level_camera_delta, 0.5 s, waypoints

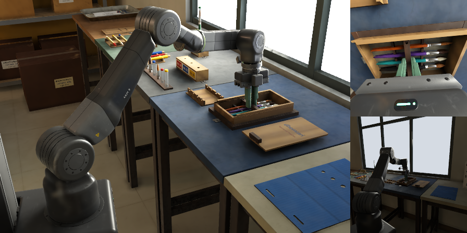R 258 579 1264, 4 99 -9, 92 0 39, 13. Base. Camera 617, -1 44 90, 100 2 0

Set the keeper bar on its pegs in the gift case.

R499502500499500500513 B500500500
